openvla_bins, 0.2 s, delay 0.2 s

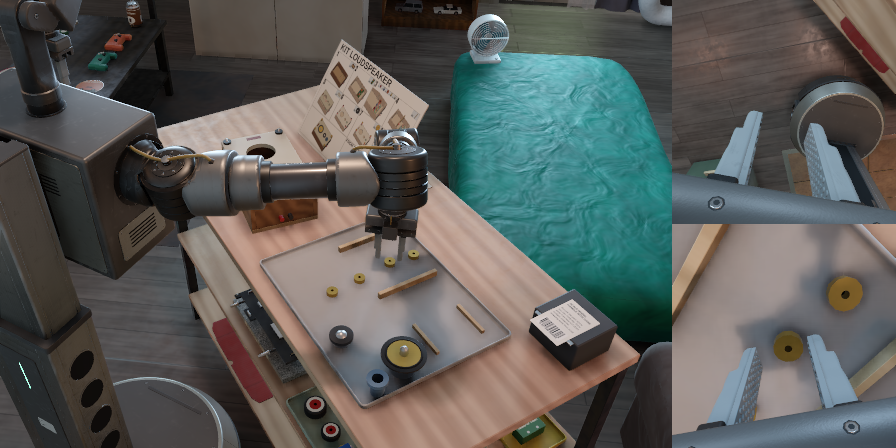R 121 66 1572, -1 77 64, 99 11 -12, 39. L -697 -363 1743, -1 77 64, 87 33 -38, 36. Base. Camera 1892, 1 -77 -64

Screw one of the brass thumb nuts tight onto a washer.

128 128 128 128 128 128 90 128 128 128 128 128 128 84 128 128 128
